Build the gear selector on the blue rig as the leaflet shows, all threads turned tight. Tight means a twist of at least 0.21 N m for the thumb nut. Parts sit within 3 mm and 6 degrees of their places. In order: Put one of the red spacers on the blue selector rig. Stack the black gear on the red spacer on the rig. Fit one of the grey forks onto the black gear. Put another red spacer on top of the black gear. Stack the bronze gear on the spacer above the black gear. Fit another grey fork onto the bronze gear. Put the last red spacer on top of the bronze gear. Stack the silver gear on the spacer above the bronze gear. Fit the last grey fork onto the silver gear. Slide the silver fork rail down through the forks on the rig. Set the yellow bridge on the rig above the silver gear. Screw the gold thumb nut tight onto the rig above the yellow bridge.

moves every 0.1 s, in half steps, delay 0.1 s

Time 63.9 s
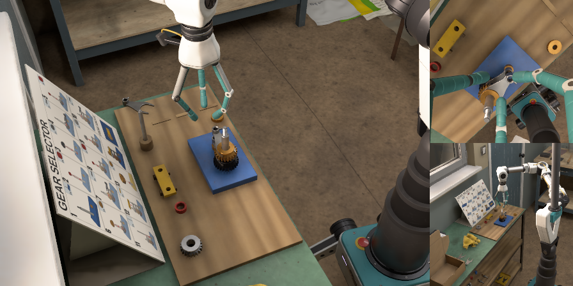C547 R489689445502600500583498555037t500475700i521512700m478512700e523616526

R417548405500526503500
R449564391500526503500
R479576383500524503500
R507580386501522504500
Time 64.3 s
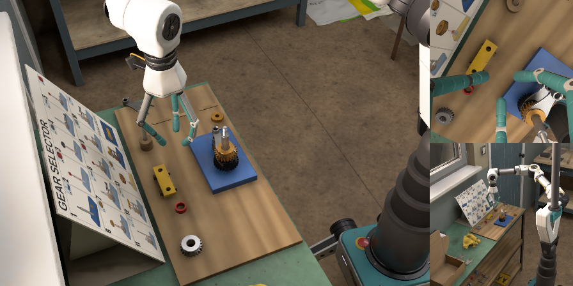C547 R474695433502600500590498544038t500474700i522513700m478512700e516620507

R524578394498518504500
R529564416498514504500
R523546440498510501500
R513524466
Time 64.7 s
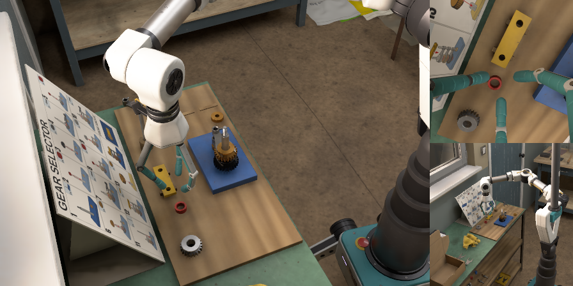C547 R475711412501600500595499531038t500474700i522513700m478512700e513627491

R507508484
hold
hold
R503498500
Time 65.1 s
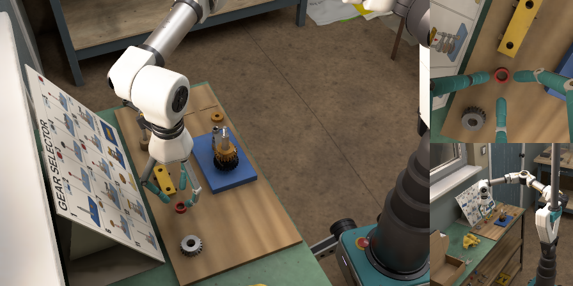C547 R476714407501600500596499529038t500474700i522513700m478512700e513628488

hold
hold
R503512500
R503526500
R503538500
